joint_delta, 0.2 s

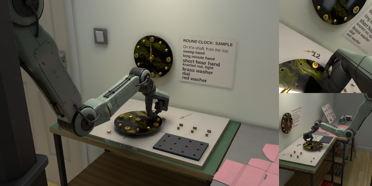R joints 24 17 87 -3 -67 6, 654 -242 896, 1 0 -100, 88 -48 1, 0, tips 22 41 129, 25 67 131, 8 54 76, -14 52 67. Torso joints 742. Base. Camera -572 -467 1517, 90 22 -38, 23 -97 -2

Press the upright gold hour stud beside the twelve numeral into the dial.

R522506484577505374501t501507498i501492496m500500501r500499500 B500500500
